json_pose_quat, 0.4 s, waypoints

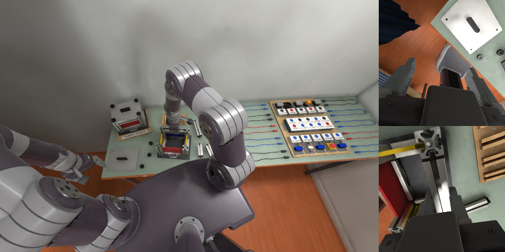R 411 -114 122, 0 0 -100, 89 -46 0, 29. L 310 322 216, 1 1 -100, 25 -97 0, 94. Base. Camera 4 -25 890, 45 -20 -87, -39 -92 0
{"right": {"position": [0.411, -0.114, 0.122], "rotation": [0.000, 0.854, 0.521, -0.002], "gripper": 0.029}, "left": {"position": [0.310, 0.322, 0.216], "rotation": [0.002, -0.992, -0.126, -0.004], "gripper": 0.094}, "base": [0.000, 0.000, 0.000]}

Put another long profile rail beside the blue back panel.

{"right": {"position": [0.410, -0.114, 0.117], "gripper": 0.020}}
